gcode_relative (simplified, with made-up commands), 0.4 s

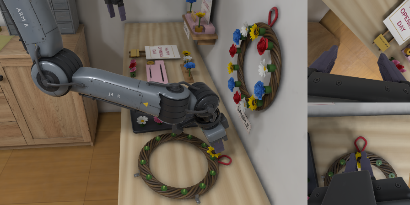R 461 -491 72, 37 -6 -93, -17 -99 0, 13. L 445 405 176, 14 -7 -99, 27 -96 11, 94. Base. Camera 74 -872 644, 33 71 -62, 91 -41 0

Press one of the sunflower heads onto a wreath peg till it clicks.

T1 G91 G1 X-1.3 Y0.1 Z-12.9
